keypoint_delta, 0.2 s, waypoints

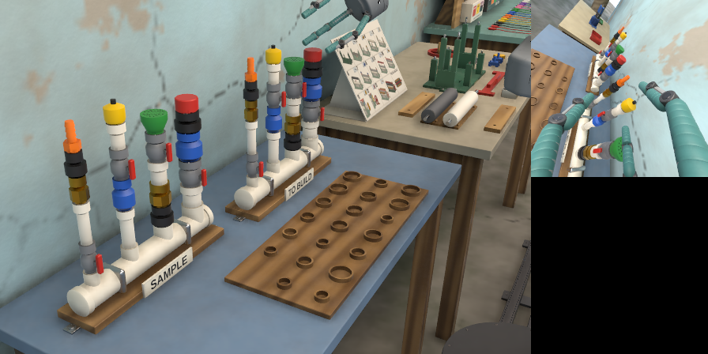R 116 318 1455, -78 43 -46, -38 -90 -21, 98. Base. Camera 1504, 0 43 90, 100 0 0

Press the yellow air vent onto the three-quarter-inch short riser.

R510487489517519515499521497 B500500500
